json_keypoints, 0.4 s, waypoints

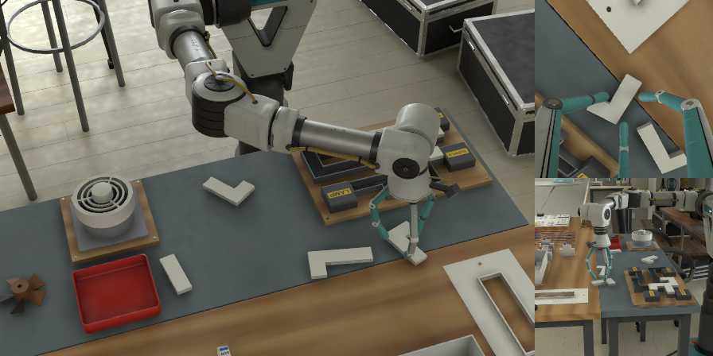R 597 128 35, -1 0 -100, 35 -93 0, 57, tips 0 -35 200, 30 18 199, -30 18 200. Camera 1679 -414 1372, -69 17 -70, 27 96 -3
{"arm": {"points": [598.0, 127.5, 154.7, 583.6, 164.0, 34.8, 611.1, 91.5, 34.5], "thumb": [0.0, -35.4, 199.8], "index": [29.8, 17.5, 199.5], "middle": [-30.5, 18.0, 199.7]}}

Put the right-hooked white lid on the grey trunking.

{"arm": {"points": [598.6, 128.0, 135.0, 584.4, 164.3, 15.1, 612.0, 91.7, 14.9], "thumb": [0.0, -36.2, 199.5], "index": [29.9, 17.7, 199.5], "middle": [-30.2, 17.9, 199.7]}}
